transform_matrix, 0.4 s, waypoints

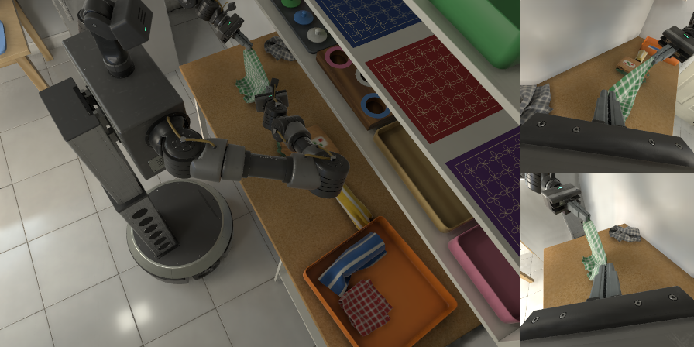R 499 -56 1042, 47 75 -46, 88 -45 15, 2. L 559 163 1038, 34 -85 -41, -93 -37 0, 2. Base. Camera -63 -752 2175, 27 35 -90, 82 -57 2
right matrix: 0.098 0.880 0.466 0.499 0.475 -0.452 0.755 -0.056 0.874 0.147 -0.462 1.042; gripper: 0.002
left matrix: 0.154 -0.929 0.336 0.559 -0.378 -0.369 -0.849 0.163 0.913 0.003 -0.408 1.038; gripper: 0.002
base: 0.000 0.000 0.000

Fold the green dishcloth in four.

right matrix: 0.041 0.899 0.436 0.511 0.380 -0.417 0.826 -0.067 0.924 0.132 -0.359 1.093; gripper: 0.000
left matrix: 0.106 -0.940 0.323 0.545 -0.295 -0.340 -0.893 0.160 0.950 0.000 -0.313 1.089; gripper: 0.000
